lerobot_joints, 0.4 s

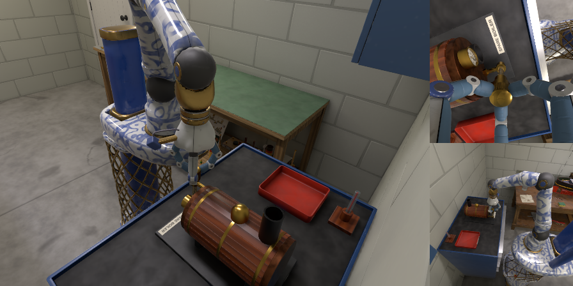R joints 61 18 37 102 -12 64 -150, 428 -212 137, 0 0 -100, -64 77 0, 21, tips 0 -19 132, 16 9 132, -16 9 132. Torso joints 585. Base. Camera 745 -538 540, -52 64 -57, 76 65 5
{"j1.pos": 61.1, "j2.pos": 17.6, "j3.pos": 37.4, "j4.pos": 102.4, "j5.pos": -11.8, "j6.pos": 64.1, "j7.pos": -149.7, "grip.pos": 15, "thumb_x.pos": 0.0, "thumb_y.pos": -19.1, "thumb_z.pos": 131.8, "index_x.pos": 16.1, "index_y.pos": 9.5, "index_z.pos": 132.2, "middle_x.pos": -16.1, "middle_y.pos": 8.8, "middle_z.pos": 132.0, "t1.pos": 585.5, "forward.pos": 0.0, "left.pos": 0.0, "turn_left.pos": 0.0}

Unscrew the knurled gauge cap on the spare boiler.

{"j1.pos": 59.3, "j2.pos": 17.2, "j3.pos": 35.2, "j4.pos": 102.2, "j5.pos": -10.8, "j6.pos": 64.2, "j7.pos": -138.8, "grip.pos": 18, "thumb_x.pos": 0.0, "thumb_y.pos": -21.7, "thumb_z.pos": 132.0, "index_x.pos": 17.1, "index_y.pos": 9.9, "index_z.pos": 132.3, "middle_x.pos": -17.2, "middle_y.pos": 9.3, "middle_z.pos": 132.1, "t1.pos": 585.5, "forward.pos": -0.2, "left.pos": 0.0, "turn_left.pos": 0.0}
